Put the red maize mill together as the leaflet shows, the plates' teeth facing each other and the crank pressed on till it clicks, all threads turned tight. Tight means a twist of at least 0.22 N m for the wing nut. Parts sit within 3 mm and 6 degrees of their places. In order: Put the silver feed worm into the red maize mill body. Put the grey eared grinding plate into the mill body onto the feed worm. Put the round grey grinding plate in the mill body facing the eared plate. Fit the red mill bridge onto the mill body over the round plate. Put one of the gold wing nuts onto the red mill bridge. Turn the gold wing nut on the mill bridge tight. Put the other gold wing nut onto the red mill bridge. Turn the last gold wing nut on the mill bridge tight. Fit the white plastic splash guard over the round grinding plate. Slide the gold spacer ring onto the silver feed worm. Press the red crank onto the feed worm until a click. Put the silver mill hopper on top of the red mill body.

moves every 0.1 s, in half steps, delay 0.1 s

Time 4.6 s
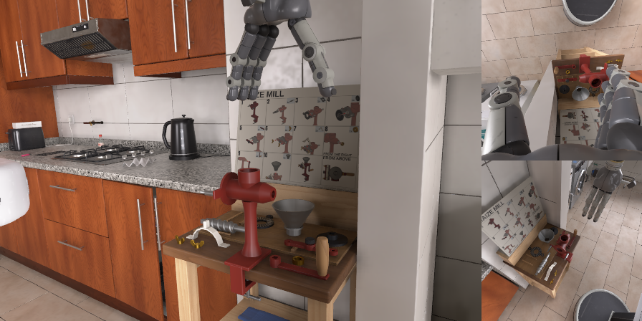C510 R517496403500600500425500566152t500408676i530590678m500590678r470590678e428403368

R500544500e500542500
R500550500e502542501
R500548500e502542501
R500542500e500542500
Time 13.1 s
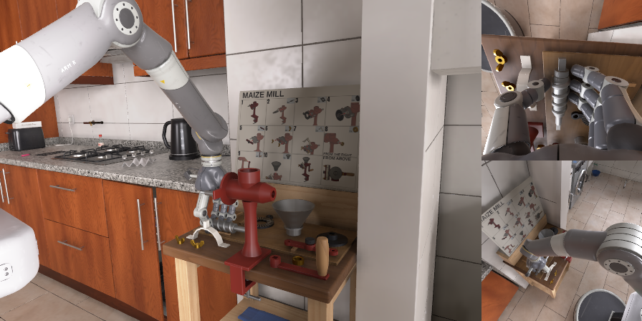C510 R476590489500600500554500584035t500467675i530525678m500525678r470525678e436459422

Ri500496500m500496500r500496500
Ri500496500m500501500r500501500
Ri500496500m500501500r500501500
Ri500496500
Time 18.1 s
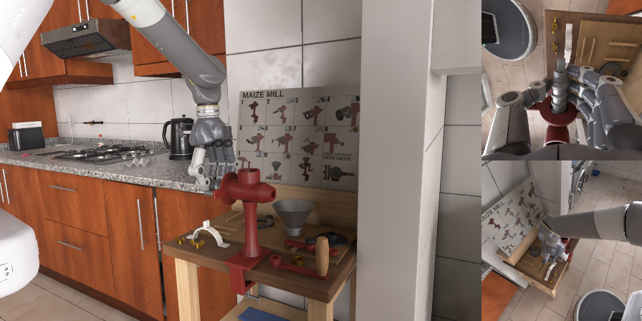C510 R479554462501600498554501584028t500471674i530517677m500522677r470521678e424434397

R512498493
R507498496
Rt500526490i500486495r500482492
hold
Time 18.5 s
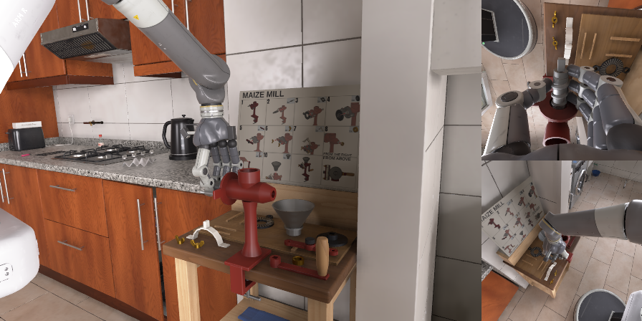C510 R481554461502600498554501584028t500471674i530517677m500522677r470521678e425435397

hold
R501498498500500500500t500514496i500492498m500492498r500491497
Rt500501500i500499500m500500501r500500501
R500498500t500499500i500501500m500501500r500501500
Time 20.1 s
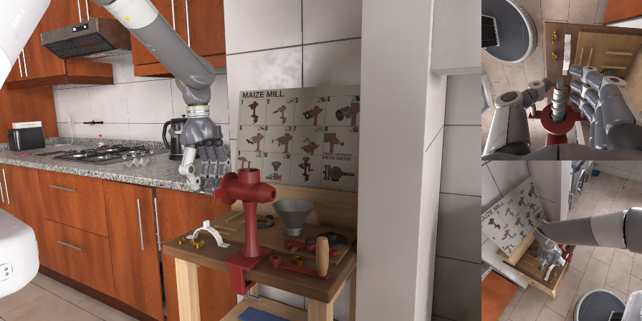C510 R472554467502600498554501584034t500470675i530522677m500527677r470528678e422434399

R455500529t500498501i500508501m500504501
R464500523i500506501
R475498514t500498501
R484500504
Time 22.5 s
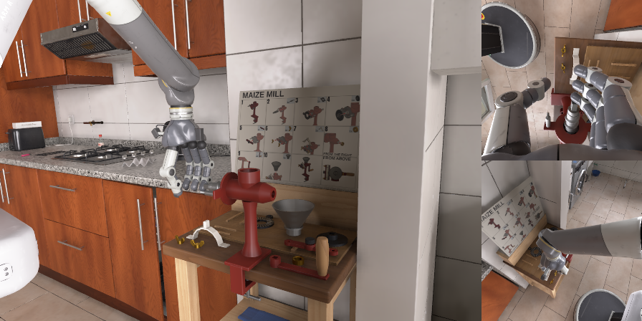C510 R461554464500600500554500584040t500467676i530530678m500531678r470531678e417430395

hold
hold
hold
R510498493
R523498486
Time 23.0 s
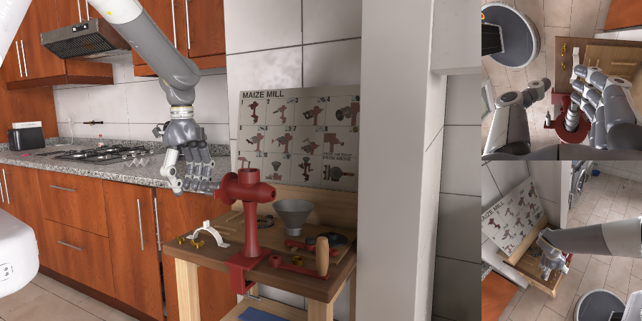C510 R461554464500600500554500584040t500467676i530530678m500531678r470531678e417430394

R533498480
R533498478
R530498481
R525500484
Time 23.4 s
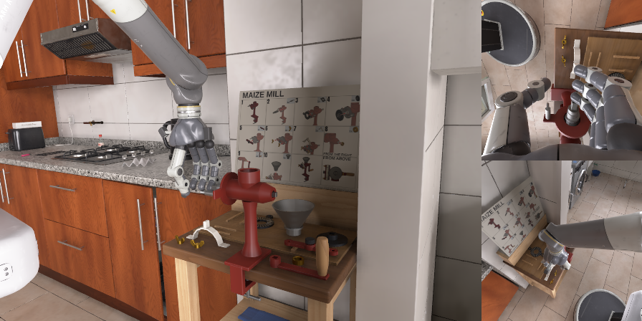C510 R466554461500600500554500584040t500467676i530530678m500531678r470531678e419430393

R520500487
R515500490
R508500494
R505500497
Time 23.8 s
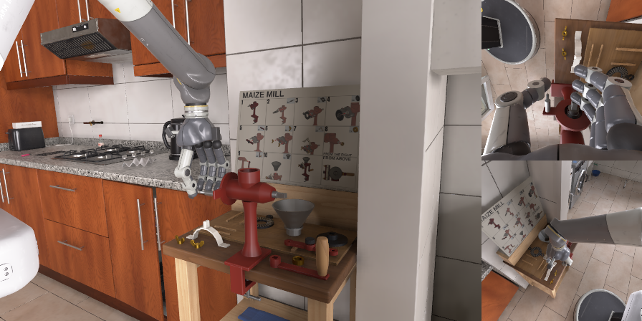C510 R472554457500600500554500584040t500467676i530530678m500531678r470531678e420431392

Rr500501500
hold
hold
R490498506
R479498517
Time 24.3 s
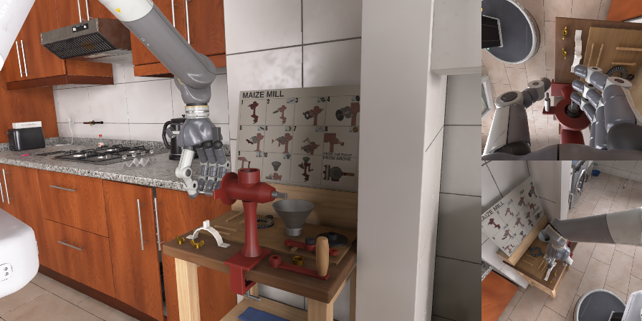C510 R472554457500600500554500584040t500467676i530530678m500531678r470531678e420431392

R465496530
R460494541
R458490546
R462488546
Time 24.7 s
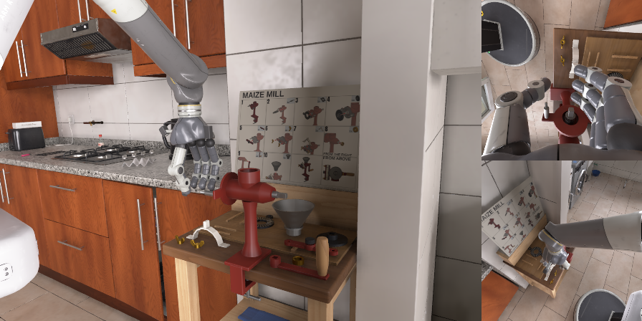C510 R465553463500600500554500584040t500467676i530530678m500531678r470531678e418431394

R473490536
R483494522
R493498510
hold
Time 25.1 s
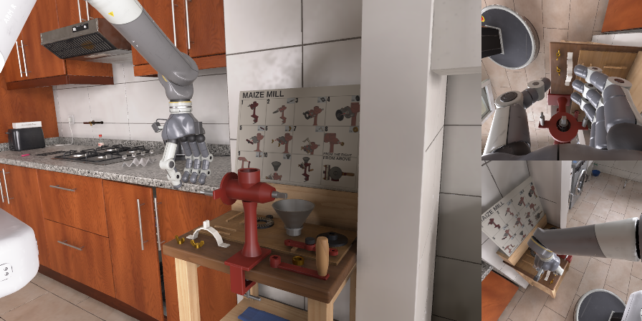C510 R459551470500600499554500584040t500467676i530530678m500531678r470531678e417431397

hold
hold
Rt500497501i500506501m500503501r500505501
Rt500482505i500520503m500517504r500521503
Rt500461505i500557500m500538504r500553501
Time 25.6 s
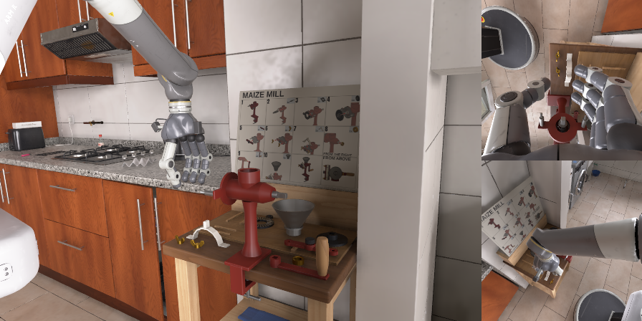C510 R459551471500600500554500584041t500467676i530531678m500531679r470532678e417432397

Rt500447500i500573489m500550500r500579485
R501500498t500458497i500567481m500544496r500571476
Rt500474495i500543478
Rt500484495i500521485r500519486
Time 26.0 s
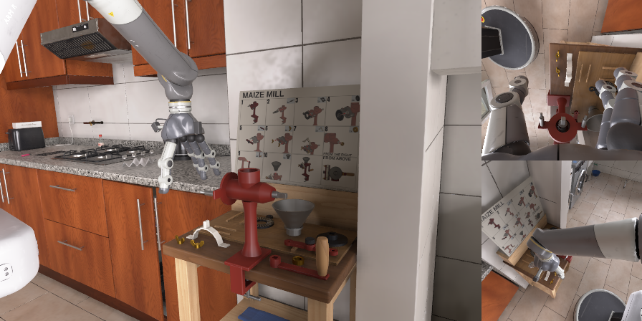C510 R459551471500600500554500584143t500417679i530609669m500584680r470612666e417431397

Ri500510491
Rt500495498
R503500505500496500500t500507499i500507494m500492499
R506502514500488500500t500512500m500489500
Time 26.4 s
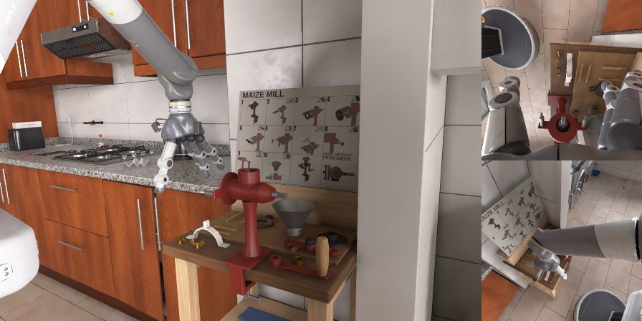C510 R459551471500600500554500584152t500407676i530619662m500590679r470624657e417431397

R508506523500482500500t500511499m500490499
R511508528500478500500t500510499m500490499
R513508528500476500500t500508500m500489500
R513508527502476501500t500507500m500488500
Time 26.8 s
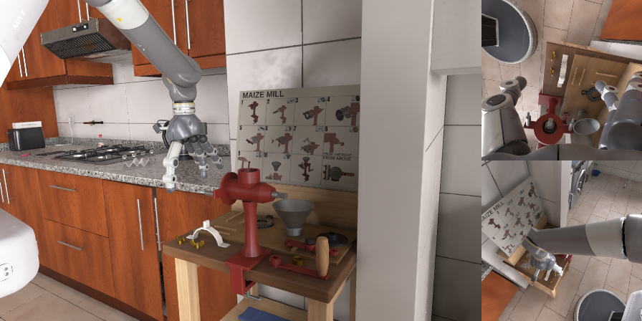C510 R461552476500600499541501591131t500421676i530624658m500575678r470624657e419434401

R513510527502476501500t500507500m500488500
R511510526502476501500t500507500m500488500
R511512526502476501500t500507500m500488500
R514512525501476498500t500508500m500488500
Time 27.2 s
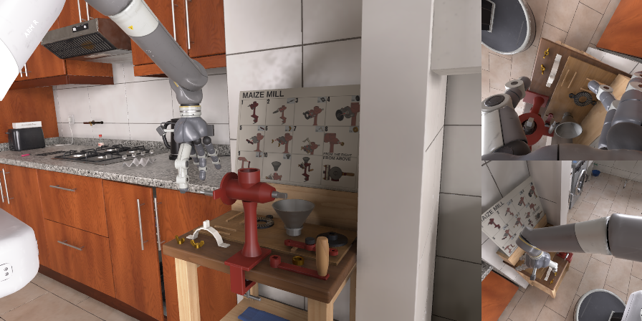C510 R464554482499600500523500597108t500429676i530624658m500561678r470624657e423438405

R514510523501476498500t500508500m500488500
R513510522502476501500t500509500m500488496
R516512519502476501500t500509499m500488490
R516514519502476501500t500510499m500487484
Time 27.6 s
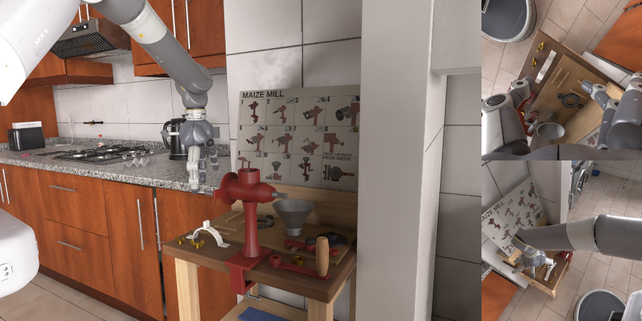C510 R467557487499600500504500600085t500437676i530624658m500546676r470624657e427442408

R515512521502476501500t500510500m500489486
R516512519500476500500t500510500m500489491
R518512517501476498500t500512493m500496496
R516514517502476499500t500512489m500497499
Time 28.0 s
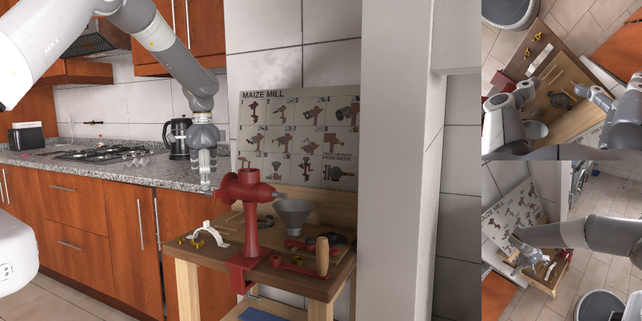C510 R471559492499600501485499599060t500448676i530624658m500531661r470624657e432446411

R517514515502476501500t500512485m500497500
R519514514500476500500t500513487
R519516514500476500500t500510491m500497500
R519514514502476501500t500508496
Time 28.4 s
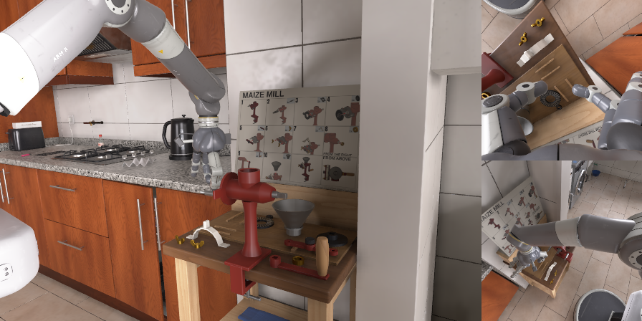C510 R475563495499600501467499594040t500465660i530624658m500528660r470624657e436451414

R519514514502476499500t500498504m500496499
R520514512502476499500t500501503i500498502m500487495r500495504
R520516512502476501500t500500501i500501499m500501500r500501500
R520516510500476500500t500504498m500503501
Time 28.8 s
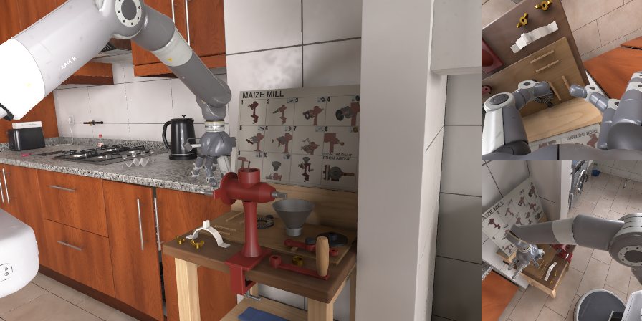C510 R479566498498600502450498586030t500467660i530623658m500521658r470622659e440455416

R520516510501476498500
R522514510502476499500
R523516508502476501500t500501499i500502498
R525516507502476501500
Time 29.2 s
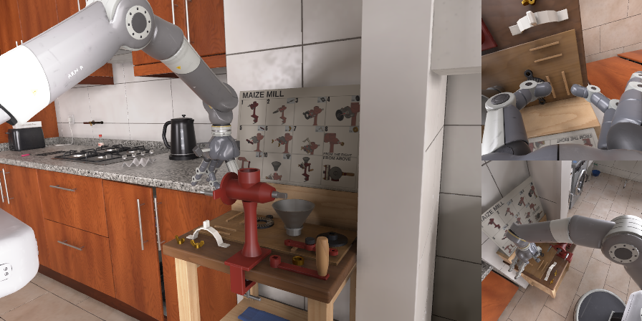C510 R483569500498600502436498577033t500470658i530623658m500526660r470625657e443460418

R524516504500476500500
R524514503501476498500
R526516505502476499500
R526516503502476499500
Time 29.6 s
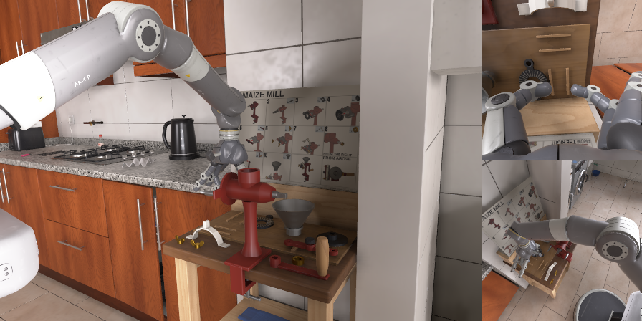C510 R489573501498600502421497561032t500471658i530623659m500526660r470625657e447466419

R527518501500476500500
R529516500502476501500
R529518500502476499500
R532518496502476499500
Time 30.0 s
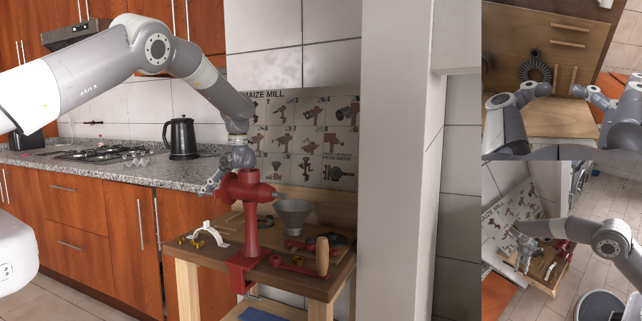C510 R495577501498600503411497545032t500471658i530623659m500526660r470625657e451471419

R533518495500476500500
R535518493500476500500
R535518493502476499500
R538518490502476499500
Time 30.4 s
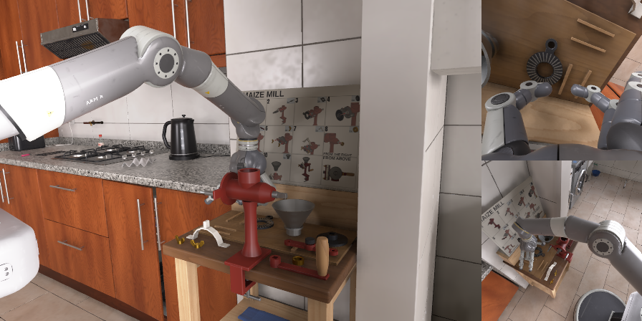C510 R503581500497600502404497527032t500471658i530623659m500526660r470625657e455478419

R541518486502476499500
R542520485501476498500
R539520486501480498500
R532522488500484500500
